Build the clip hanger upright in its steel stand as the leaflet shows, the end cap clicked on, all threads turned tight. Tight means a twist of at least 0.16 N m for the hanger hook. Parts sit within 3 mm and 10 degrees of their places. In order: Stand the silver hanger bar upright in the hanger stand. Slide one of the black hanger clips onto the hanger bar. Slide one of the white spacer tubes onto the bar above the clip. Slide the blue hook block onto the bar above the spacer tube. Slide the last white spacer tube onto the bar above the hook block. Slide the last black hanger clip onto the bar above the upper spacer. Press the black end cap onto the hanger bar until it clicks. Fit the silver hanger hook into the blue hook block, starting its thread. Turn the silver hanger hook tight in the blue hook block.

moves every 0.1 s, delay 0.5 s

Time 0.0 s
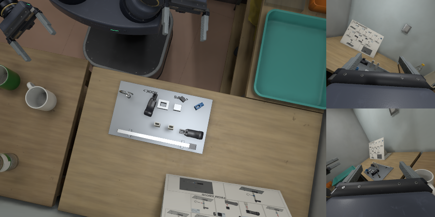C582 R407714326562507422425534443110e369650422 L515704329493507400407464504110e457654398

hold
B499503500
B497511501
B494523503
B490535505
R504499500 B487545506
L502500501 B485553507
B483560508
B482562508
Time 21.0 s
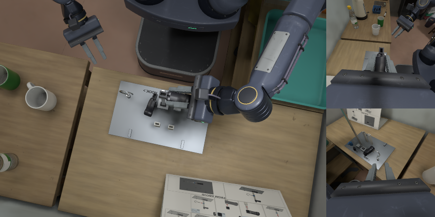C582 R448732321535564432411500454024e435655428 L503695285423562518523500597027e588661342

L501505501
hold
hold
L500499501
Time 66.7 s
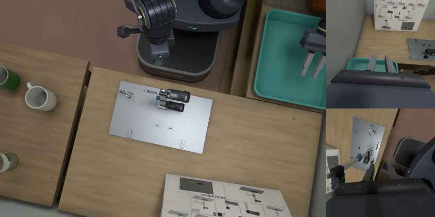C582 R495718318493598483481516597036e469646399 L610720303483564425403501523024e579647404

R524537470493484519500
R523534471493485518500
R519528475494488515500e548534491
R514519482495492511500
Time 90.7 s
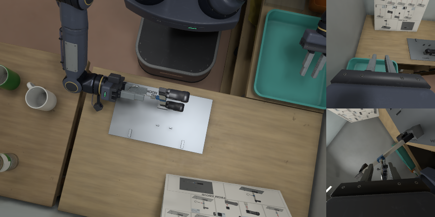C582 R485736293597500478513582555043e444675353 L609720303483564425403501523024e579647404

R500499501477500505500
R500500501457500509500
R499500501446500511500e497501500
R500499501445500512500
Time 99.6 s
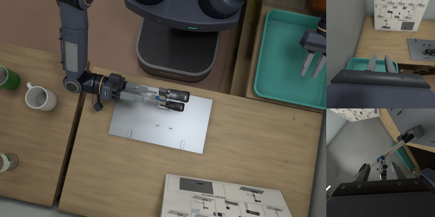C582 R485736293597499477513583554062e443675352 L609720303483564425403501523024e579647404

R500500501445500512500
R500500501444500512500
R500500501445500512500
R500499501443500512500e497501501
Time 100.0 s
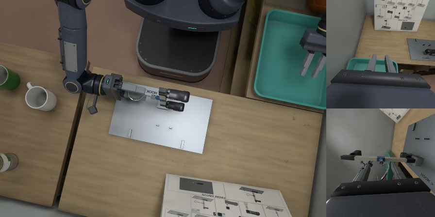C582 R485736293598500478495597477062e442676353 L609720303483564425403501523024e579647404

R500499501444500512500
R500499500445500512500
R500499500445500512500
R499499501444500512500e496501501
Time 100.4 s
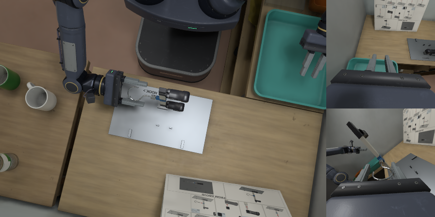C582 R485736293598500478481548414062e440676354 L610720303483564425403501523024e579647404

R500499501443500512500
R500499501444500512500
R500499501444500512500
R500499501443500513500e496501502
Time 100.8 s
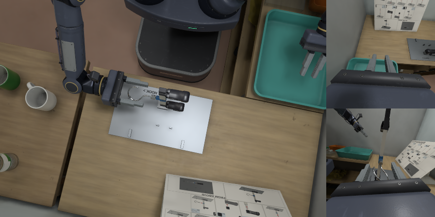C582 R485736292598500478479468408062e438676355 L609720303483564425403501523024e579647404

R500499501443500512500
R500499501443500512500
R499499501445500512500
R500499501445500512500e496500502
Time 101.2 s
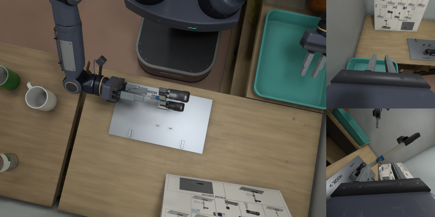C582 R485736292598500478489413451062e436676356 L610720303483564425403501523024e579646404

R500499501443500512500
R500499501444500512500
R500499501443501512500
R500499502447501512500e496501503
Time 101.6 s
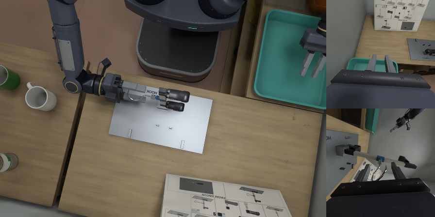C582 R485736292597500478509409540062e433677357 L609720303483564425403501523024e579647404

R500500501468500507500
R500499501487500503500
hold
R500499501500500500460
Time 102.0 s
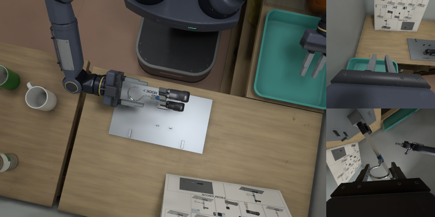C582 R485736292597500478521470593062e431678358 L609720303483564425403501523024e579646404

R500500501500500500460
R500500501500500500460
R500499501500500500460
R500499501500500500460
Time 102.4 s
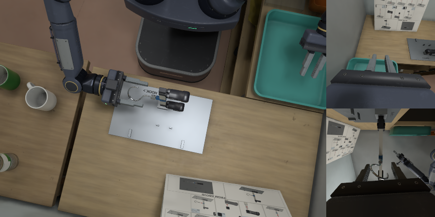C582 R485736293597500477522509597062e430678359 L609720303483564425403501523024e579647404

R500499501500500500472
hold
hold
hold
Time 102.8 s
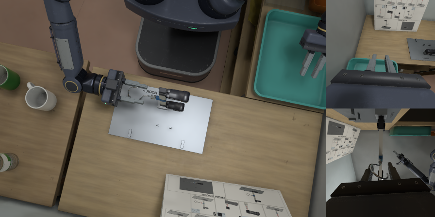C582 R485736293597500477523510597035e430678359 L609720303483564425403501523024e579647404

hold
R500499501504500499500
R500499501522500495500
R501499501543500491500
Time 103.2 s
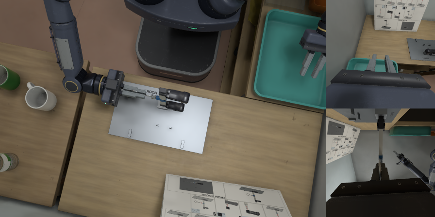C582 R485736293597500477523509597004e430678359 L609720303483564425403501523024e579647404

R501499500553500488500
R500500500556500488500e508498496
R500500501556500488500
R501499501556500488500
R500499501556500488500
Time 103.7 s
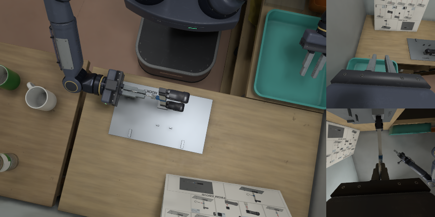C582 R484736293597500477523504597003e430678359 L609720303483564425403501523024e579647404

R500499501555500488500e507500495
R500500501555500487500
R501500501556500487500
R500499501556500487500
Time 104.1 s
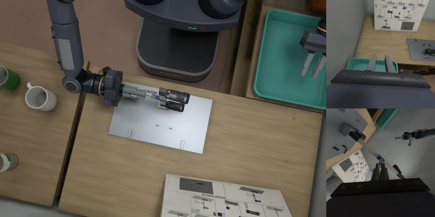C582 R485736292597501477517432572003e433677357 L609720303483564425403501523024e579647404

R500499501557500488500e508499496
R500499501556500488500
R501499502557500487500
R500499502557500487500
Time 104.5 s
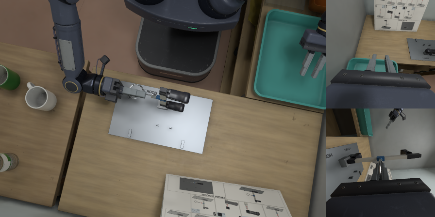C582 R485736292597501478498401489003e435676356 L610720303483564425403501523024e579647404

R500499502556500487500e506501496
R500499501555500488500
R501499501556500488500
R500499501556500488500
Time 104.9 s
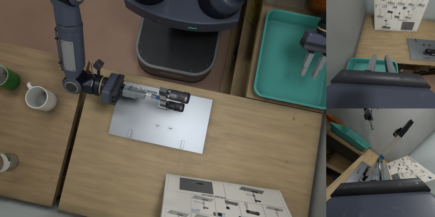C582 R485736292598501478483440422003e438676355 L610720303483564425403501523024e579647404

R500499501556500487500
R500498501557500487500e506500497
R500498501556500487500
R500499502557500488500
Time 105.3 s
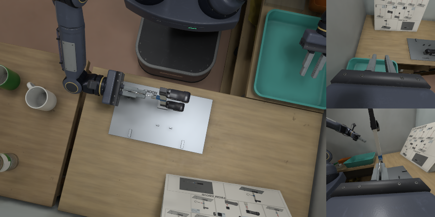C582 R485736293598500478479520404003e440676354 L609720303483564425403501523024e579647404

R500499501556500488500
R500498501555500488500e506500497
R500499501552500488500
R501499501533500492500
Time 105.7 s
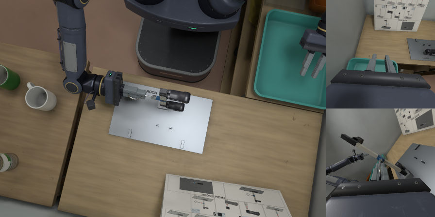C582 R485736293598500478489586450003e441676353 L609720303483564425403501523024e579647404

R500499501513500497500
hold
hold
R500499501499500500540
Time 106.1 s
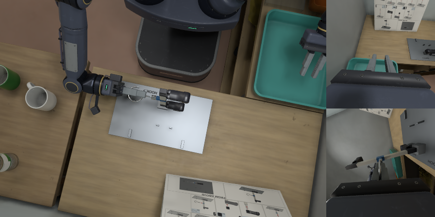C582 R485736293597500478507595529003e443675353 L609720303483564425403501523024e579647404

R500499501500500500540
R500499501500500500540
R500499501500500500540
R500499501500500500540
